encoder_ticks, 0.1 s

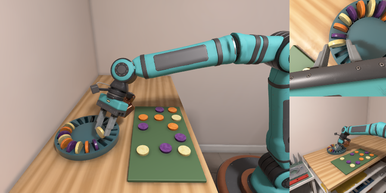R joints 4 14 89 28 58 119, 881 37 82, 37 38 -85, 72 -69 0, 42. Base. Camera 757 516 455, -5 -89 -45, -100 5 1
2090,2211,3057,2371,2708,3400,42,0,0,2048

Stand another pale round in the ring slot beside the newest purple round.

2103,2207,3109,2460,2651,3320,39,0,0,2048
